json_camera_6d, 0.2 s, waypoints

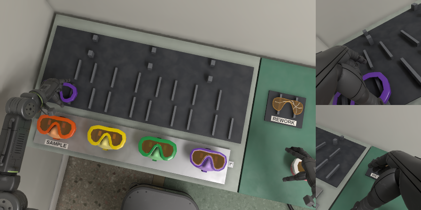R 417 192 943, -46 5 89, 18 -97 15, 81, tips 12 -9 104, 18 87 105, 3 88 106, -10 88 102, -23 85 88. L -343 -46 1083, 28 21 94, -19 97 -16, 60, tips 13 10 103, 13 -88 104, 5 -37 62, -8 -34 56, -18 -33 50. Base. Camera 1146, 1 -14 -99
{"right": {"position": [0.417, 0.192, 0.943], "rotation": [-0.868, -0.230, -0.440, 0.184, -0.972, 0.145], "gripper": 0.081, "thumb": [0.012, -0.009, 0.104], "index": [0.018, 0.087, 0.105], "middle": [0.003, 0.088, 0.106], "ring": [-0.010, 0.088, 0.102], "little": [-0.023, 0.085, 0.088]}, "left": {"position": [-0.343, -0.046, 1.083], "rotation": [0.942, 0.129, -0.308, -0.185, 0.970, -0.159], "gripper": 0.060, "thumb": [0.013, 0.010, 0.103], "index": [0.013, -0.088, 0.104], "middle": [0.005, -0.037, 0.062], "ring": [-0.008, -0.034, 0.056], "little": [-0.018, -0.033, 0.050]}, "base": [0.000, 0.000, 0.000]}

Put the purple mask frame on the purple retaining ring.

{"right": {"position": [0.417, 0.192, 0.944], "rotation": [-0.868, -0.230, -0.441, 0.184, -0.972, 0.145], "gripper": 0.081, "thumb": [0.012, -0.009, 0.104], "index": [0.018, 0.086, 0.105], "middle": [0.003, 0.088, 0.106], "ring": [-0.010, 0.089, 0.102], "little": [-0.023, 0.086, 0.087]}, "left": {"position": [-0.350, -0.055, 1.092], "rotation": [0.953, 0.108, -0.281, -0.155, 0.976, -0.150], "gripper": 0.060, "thumb": [0.012, 0.011, 0.103], "index": [0.013, -0.088, 0.105], "middle": [0.005, -0.037, 0.062], "ring": [-0.008, -0.034, 0.056], "little": [-0.018, -0.033, 0.050]}, "base": [0.000, 0.000, 0.000]}
